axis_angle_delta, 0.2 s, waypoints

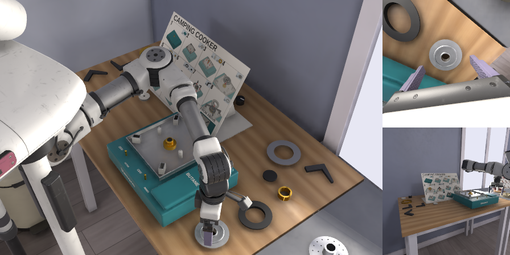R 400 -389 64, 0 0 -100, -92 -39 0, 110. Base. Camera -202 -727 1089, 60 40 -70, 55 -83 -1

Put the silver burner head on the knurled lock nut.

position: -0.1 -0.1 -1.8; rotation: -0.98 -0.09 -0.15 0.2
base: 0.0 0.0 0.0
